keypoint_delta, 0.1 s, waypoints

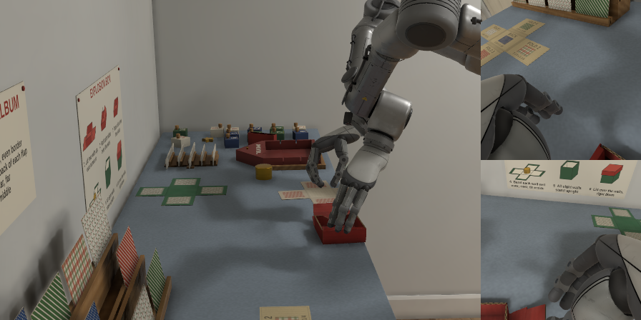R 192 500 1641, -12 88 -46, -96 2 28, 16, tips 16 34 134, 24 66 135, 7 67 135, -12 68 131. L 207 509 1446, -21 95 22, 43 -11 90, 104, tips 8 13 131, 25 -111 135, 6 -116 134, -12 -116 130. Base. Camera 591, -1 26 97, 100 3 0

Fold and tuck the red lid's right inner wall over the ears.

R497498514504501501500507515t500499500i501501500m500501500r501499500 L505503494514495506458485542t500500500i500496499m500500500r500500500 B500500500
